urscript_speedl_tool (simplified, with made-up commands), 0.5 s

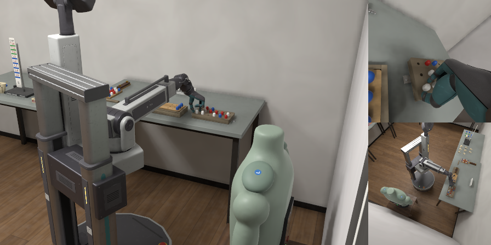R 91 845 2136, 0 100 0, 93 0 38, 11, tips 15 26 122, 15 68 123, 6 36 87, -9 31 78, -18 32 70. Base. Camera 1673, 1 40 92, 100 -2 0

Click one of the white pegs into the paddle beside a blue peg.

speedl(in_tool([0.000, -0.001, 0.003, 0.00, 0.00, 0.00]), a=5)
rq_move(240)
set_thumb([0.000, 0.010, 0.000])
set_index([0.001, -0.009, 0.000])
set_middle([0.000, 0.000, 0.000])
set_ring([0.000, 0.000, 0.000])
set_little([0.000, 0.000, 0.000])
set_base([0.000, 0.000, 0.000])
